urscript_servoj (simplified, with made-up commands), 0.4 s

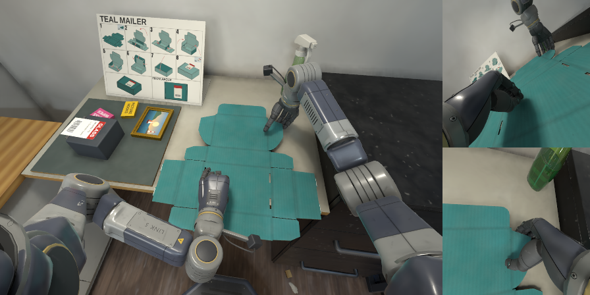R joints 6 63 -39 46 32 -85 54, 651 -91 931, -28 37 -89, 81 -41 -42, 60, tips 15 9 124, 21 84 126, 4 85 125, -12 85 122, -28 86 109. L joints 33 46 -131 115 -40 -102 101, 399 48 923, 61 2 -79, -79 -2 -61, 0, tips 14 -47 122, 23 -49 125, 4 -49 124, -12 -51 122, -28 -86 109. Torso joints 620. Base. Head 8 52. Camera 109 10 1475, 61 9 -79, 14 -99 0
right: servoj([0.1084, 1.1026, -0.6857, 0.8007, 0.5627, -1.4816, 0.9455])
right: rq_move(94)
right: set_thumb([0.015, 0.009, 0.124])
right: set_index([0.021, 0.084, 0.126])
right: set_middle([0.004, 0.085, 0.125])
right: set_ring([-0.012, 0.085, 0.122])
right: set_little([-0.028, 0.086, 0.109])
left: servoj([0.5797, 0.7956, -2.2874, 2.0065, -0.6965, -1.7862, 1.7633])
left: rq_move(255)
left: set_thumb([0.014, -0.047, 0.122])
left: set_index([0.023, -0.049, 0.125])
left: set_middle([0.004, -0.049, 0.124])
left: set_ring([-0.012, -0.051, 0.122])
left: set_little([-0.028, -0.086, 0.109])
set_torso([0.620])
set_base([0.000, 0.000, 0.0000])
set_head([0.1390, 0.9060])

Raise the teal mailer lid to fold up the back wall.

right: servoj([0.1065, 1.1063, -0.6827, 0.8160, 0.5597, -1.5003, 0.9443])
right: set_middle([0.004, 0.084, 0.126])
right: set_ring([-0.013, 0.086, 0.122])
left: servoj([0.5852, 0.7819, -2.3166, 1.9535, -0.7113, -1.7631, 1.8078])
left: set_thumb([0.014, -0.043, 0.122])
left: set_index([0.021, -0.049, 0.125])
left: set_middle([0.004, -0.049, 0.125])
left: set_little([-0.028, -0.087, 0.109])
set_base([0.000, 0.000, 0.0001])
set_head([0.1373, 0.9060])
